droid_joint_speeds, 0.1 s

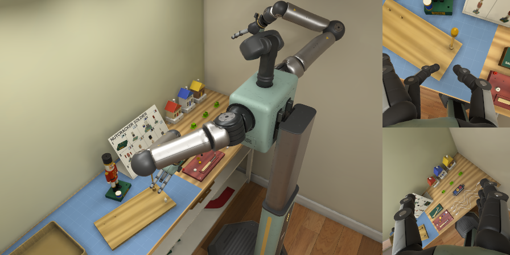R joints 48 124 -11 129 -72 20 -101, 402 -482 629, 63 -11 -77, -58 -73 -36, 126, tips 0 -75 145, 23 74 147, 0 74 147, -23 74 147. L joints 75 59 -109 132 -73 -54 -94, 411 295 173, 42 18 -89, 27 -96 -7, 27, tips 0 23 145, 23 -103 129, 0 -21 146, -23 -103 129. Torso joints 936. Base. Camera -367 1024 1366, 48 -60 -64, -80 -60 -4

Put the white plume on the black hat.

[0.00, 0.00, 0.00, 0.00, 0.00, 0.00, 0.00, 0.00, 0.000, 0.000, 0.000, 0.000, 0.000, 0.000, 0.000, 0.000, 0.000, 0.000, 0.000, 0.000, -0.49, -0.27, -0.25, -0.20, 0.02, -1.01, 0.60, 0.79, 0.000, 0.000, 0.000, 0.000, 0.000, 0.000, 0.000, 0.000, 0.000, 0.000, 0.000, 0.000, 0.000, 0.000, 0.000, 0.00]
